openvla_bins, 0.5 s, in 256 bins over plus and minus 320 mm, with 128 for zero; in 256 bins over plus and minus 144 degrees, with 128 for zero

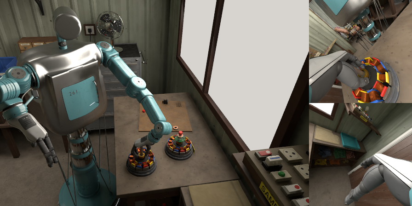R -357 157 710, -2 84 54, 79 35 -51, 96, tips 15 -12 123, 21 106 124, 4 106 125. L -69 276 1200, -3 84 54, 100 2 2, 28, tips 17 -26 124, 24 -69 125, 7 -69 125. Base. Camera 960, 2 -84 -54

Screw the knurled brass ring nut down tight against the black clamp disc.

128 128 128 128 128 128 255 128 128 128 128 128 128 128 128 128 128 128 128 129 108 115 90 129 136 130 129 123 129 128 123 129 128 128 128
